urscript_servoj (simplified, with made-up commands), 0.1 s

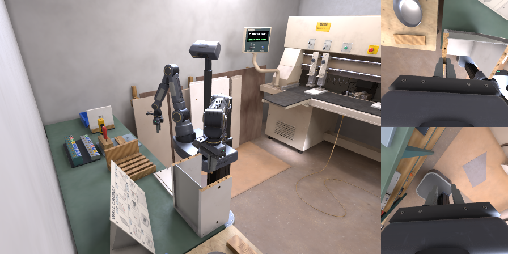R joints 64 0 -1 137 -19 26 -3, 153 -419 81, 0 0 -100, -71 -71 0, 34. L joints 22 22 -23 46 -7 100 -43, 397 569 377, 0 0 -100, 2 -100 0, 6. Torso joints 577. Base. Camera 919 1178 946, -51 -74 -43, -82 57 -1
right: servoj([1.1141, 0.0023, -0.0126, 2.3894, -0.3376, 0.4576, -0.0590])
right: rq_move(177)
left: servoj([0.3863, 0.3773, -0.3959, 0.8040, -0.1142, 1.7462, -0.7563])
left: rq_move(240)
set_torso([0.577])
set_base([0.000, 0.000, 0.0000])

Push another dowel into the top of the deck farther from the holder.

right: servoj([1.1144, 0.0027, -0.0130, 2.3890, -0.3361, 0.4576, -0.0607])
left: servoj([0.3857, 0.3769, -0.3946, 0.8589, -0.1145, 1.6917, -0.7486])
left: rq_move(255)
